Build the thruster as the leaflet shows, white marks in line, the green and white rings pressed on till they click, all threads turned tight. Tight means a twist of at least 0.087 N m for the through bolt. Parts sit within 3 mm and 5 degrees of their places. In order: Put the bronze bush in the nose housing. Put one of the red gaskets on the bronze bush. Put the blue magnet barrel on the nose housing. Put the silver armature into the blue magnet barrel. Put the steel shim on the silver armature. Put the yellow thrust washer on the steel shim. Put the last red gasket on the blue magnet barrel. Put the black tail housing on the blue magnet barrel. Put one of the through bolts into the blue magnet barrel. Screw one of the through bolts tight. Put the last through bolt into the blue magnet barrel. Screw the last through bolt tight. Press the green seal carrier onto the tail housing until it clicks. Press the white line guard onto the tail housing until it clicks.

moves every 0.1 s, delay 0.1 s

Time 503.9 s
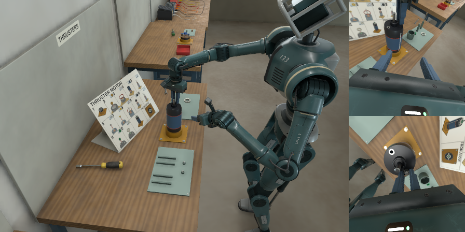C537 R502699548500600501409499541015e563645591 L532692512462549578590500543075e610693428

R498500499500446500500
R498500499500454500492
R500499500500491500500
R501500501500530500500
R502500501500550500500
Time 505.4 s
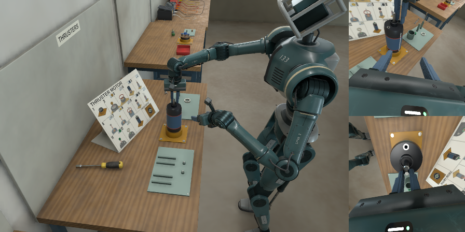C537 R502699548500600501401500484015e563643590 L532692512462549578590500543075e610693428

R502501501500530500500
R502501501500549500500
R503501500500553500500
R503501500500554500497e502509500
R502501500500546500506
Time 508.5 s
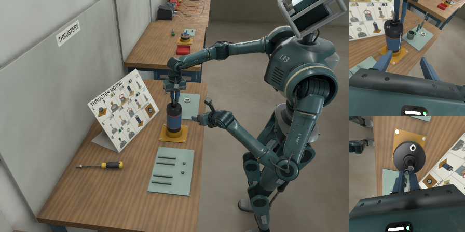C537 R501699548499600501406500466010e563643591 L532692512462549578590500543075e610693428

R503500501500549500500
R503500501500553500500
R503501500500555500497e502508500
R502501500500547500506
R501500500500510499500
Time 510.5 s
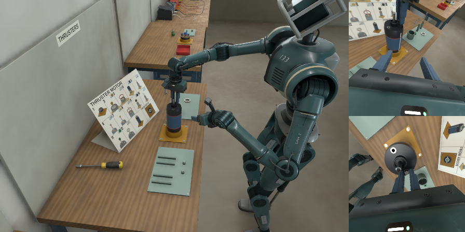C537 R502699548500600501405499532015e563645591 L532692512462549578590500543075e610693428

R498500499500447500500
R498500499500454500492
R499500500500491500500
R501500500500529500500
R503500501500550500500
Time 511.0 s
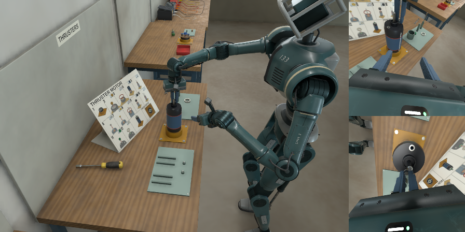C537 R501699548499600501403500477009e563643591 L532692512462549578590500543075e610693428

R503500500500553500500e502508500
R503500500500553500497
R502500500499547500506
R501500500500510500500
R500500501500470500500
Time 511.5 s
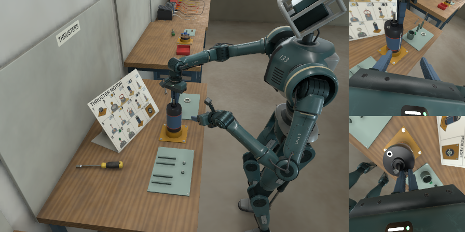C537 R502699547500600501419499559013e563645591 L532692512462549578590500543075e610693428

R498499501500451500500
R498500501500447500500
R498500499500447499500
R498500499500454500492
R500499500500490500500
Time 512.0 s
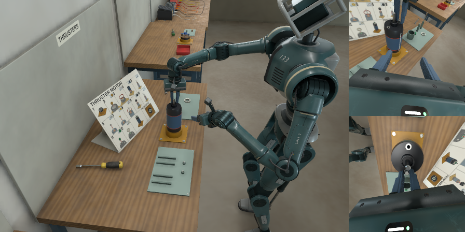C537 R501699548500600501403500475014e563643591 L532692512462549578590500543075e610693428

R502500501500530500500
R502500501500549500500
R503500500500553500500
R503500500500554500497e502509500
R502500500500546500506
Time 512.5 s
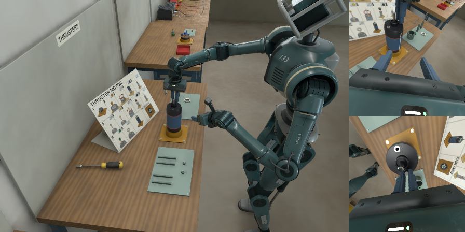C537 R502699547499600501406499534009e563644591 L532692512462549578590500543075e610693428

R501500500500510500500
R500500501500470500500
R498500501500451499500
R498500500500447499500
R498500499500447500500
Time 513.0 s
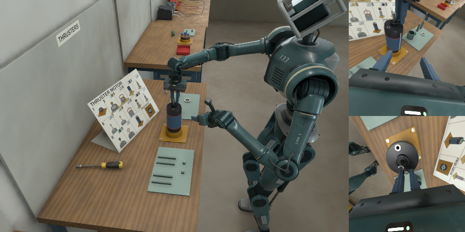C537 R502699548500600501401500513015e563644591 L532692512462549578590500543075e610693428

R498500500500450500500
R499499500500469500500
R499500499500488500500
R500500500
hold
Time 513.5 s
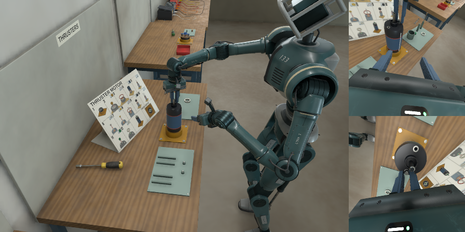C537 R501699548500600501410500457015e563643590 L532692512462549578590500543075e610693428

hold
hold
hold
R501500500500522500492
R501500500500544500500
R502501501500552500500
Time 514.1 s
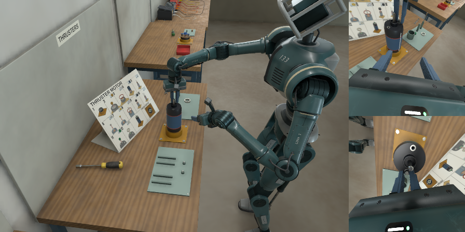C537 R501699547500600501403500477011e563643590 L532692512462549578590500543075e610693428

R503501501500552500500
R503501500500554500500
R502501499500547500506
R501501500500510500500e501505499
R499500500500470500500
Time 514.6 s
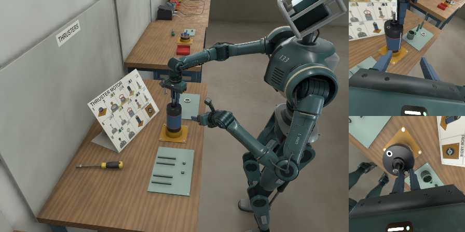C537 R502699548500600501419499559015e563645591 L532692512462549578590500543075e610693428

R498499500500451500500
R498499500500447500500
R498500500500447500500
R498500500500454500492
R500499500500490500500
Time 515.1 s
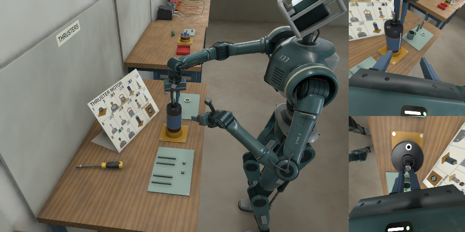C537 R501699548500600501403500475015e563643591 L532692512462549578590500543075e610693428

R501500500500530500500
R503500500500550500500
R503500500500553500500
R503500500500554500497
R502500500500546500506
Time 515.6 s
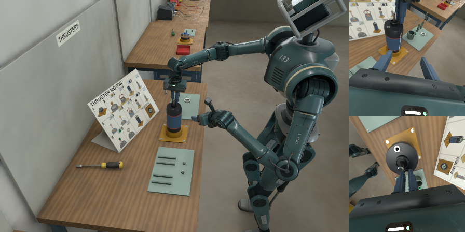C537 R502699548500600501406499534009e563644591 L532692512462549578590500543075e610693428

R501500500500510500500
R500500500500470500500e500501500
R498500500500451500500
R498500500500447499500
R498499500500447500500
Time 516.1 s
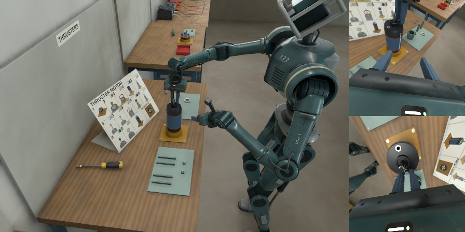C537 R502699548500600501401500513015e563644591 L532692512462549578590500543075e610693428

R498499500500454500492
R499500501500491500500
R502500500500530500500
R503500500500549500500
R503501500500554500497
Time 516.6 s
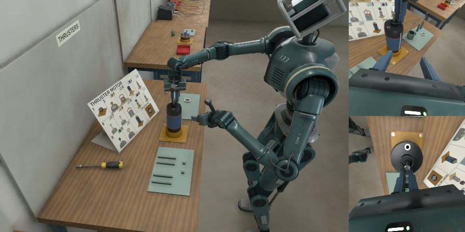C537 R501699548499600501400499495009e563643591 L532692512462549578590500543075e610693428

R503501500500554500500
R502501500500546500506e502507499
R501501500500510500500
R500500500500470500500
R498499501500451500500
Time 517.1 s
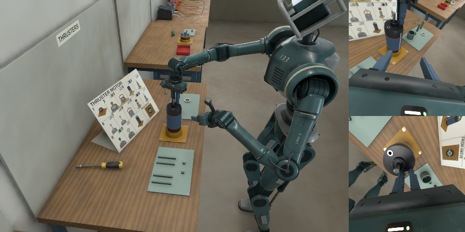C537 R502699547499600501413499549015e564645591 L532692512462549578590500543075e610693428

R497499500500447499500
R498500500500446499500
R498499499500454500492
R500500501500491500500
R501500500500530500500
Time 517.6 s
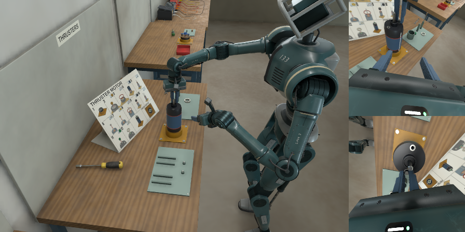C537 R501699548500600501406500466010e563642590 L532692512462549578590500543075e610693428

R503500500500549500500
R503500500500553500500
R503500500500554500497e502508501
R502501499500546500506
R501500500500510500500
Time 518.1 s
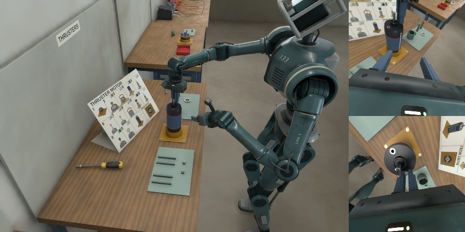C537 R502699547500600501414499552009e563644591 L532692512462549578590500543075e610693428

R499500501500470500500
R498500501500450500500
R498500500500447500500
R498499500500447500500
R498499500500454500492
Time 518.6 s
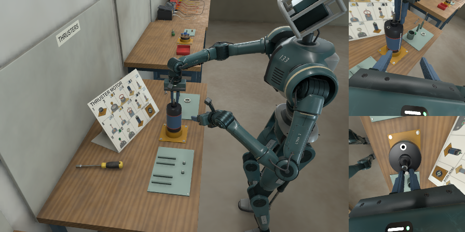C537 R502699548500600501400500493015e563644591 L532692512462549578590500543075e610693428

R500500499500490500500
R502501500500529500500
R503501500500550500500
R503501500500554500500
R503501499500554500497e502508499
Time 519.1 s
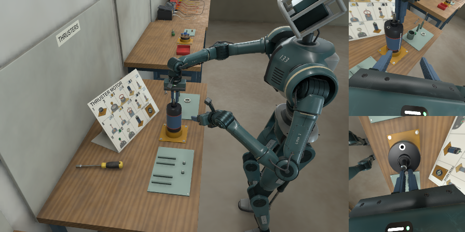C537 R502699548499600501401499515009e563643591 L532692512462549578590500543075e610693428

R502501499499546500506
R501501499499509500500
R499500500500470500500
R498499501501450500500
R498499501500447500500
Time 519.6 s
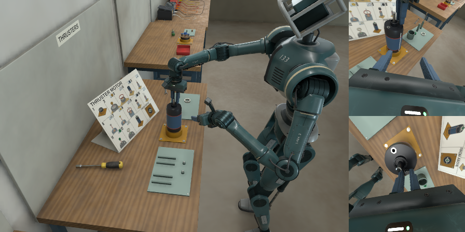C537 R502699548499600501405499532015e563645591 L532692512462549578590500543075e610693428

R498500500500447499500
R498500500500451500500
R499500499500469500500
R499500500500489500500
hold
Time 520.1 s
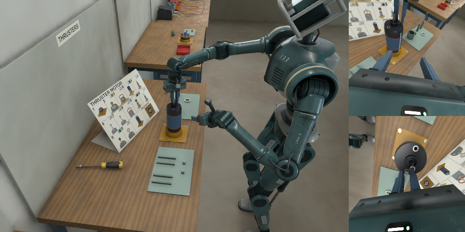C537 R501699548500600501410500457015e563642591 L532692512462549578590500543075e610693428

R500500500500500500500
R500500500500504500492
R501500500500522500500
R502500500500541500500
R503500500500551500500
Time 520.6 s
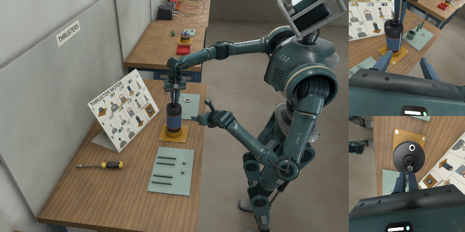C537 R501699548500600501403500477009e563642590 L532692512462549578590500543075e610693428

R503500500500553500500
R503500500500553500497e502509500
R502500500500545500506
R501500500500509500500
R499500500500470500500
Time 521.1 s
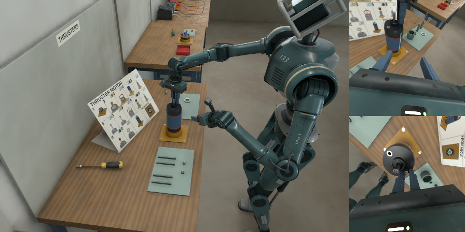C537 R502699548500600501419499559015e563645591 L532692512462549578590500543075e610693428

R498500501500451500500
R498500500500447500500
R498500500500447500500
R498499499500454500492
R500500500500490500500
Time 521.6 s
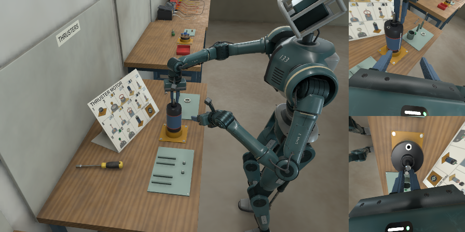C537 R501699548500600501403500475015e563643591 L532692512462549578590500543075e610693428

R501500500500530500500
R502501501500549500500
R502500500500553500500
R503500500500553500500
R502500500500546500505
